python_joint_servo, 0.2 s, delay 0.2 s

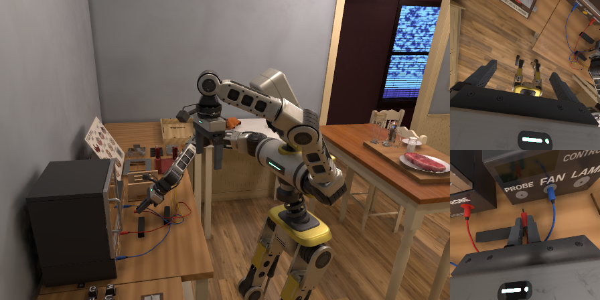R joints 82 64 -105 101 -147 49 79, 560 -360 55, 69 -16 -71, -23 -97 0, 11. L joints 148 8 -135 47 -30 111 -154, 462 144 491, 0 0 -100, 0 -100 0, 110. Torso joints 444. Base. Camera 825 921 858, -44 -82 -37, -89 46 3
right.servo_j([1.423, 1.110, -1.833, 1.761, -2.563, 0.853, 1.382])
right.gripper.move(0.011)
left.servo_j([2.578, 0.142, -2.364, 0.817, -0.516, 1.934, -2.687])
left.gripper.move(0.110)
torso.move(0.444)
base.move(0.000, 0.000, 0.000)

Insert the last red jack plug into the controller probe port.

right.servo_j([1.408, 1.048, -1.819, 1.656, -2.541, 0.844, 1.383])
right.gripper.move(0.000)
